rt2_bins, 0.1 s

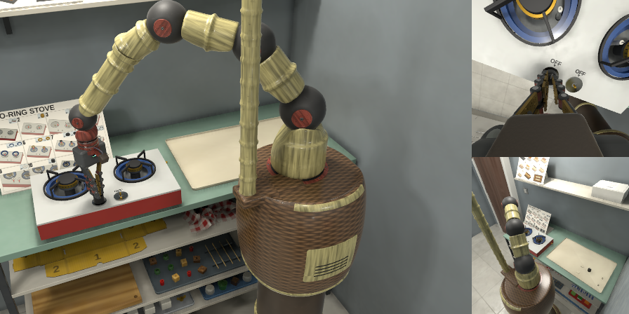R 379 552 129, 0 0 -100, 43 -90 0, 9. Base. Camera -943 639 1079, 76 -34 -55, -40 -92 1

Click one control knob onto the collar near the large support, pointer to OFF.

0 128 128 126 128 128 128 236 128 128 128
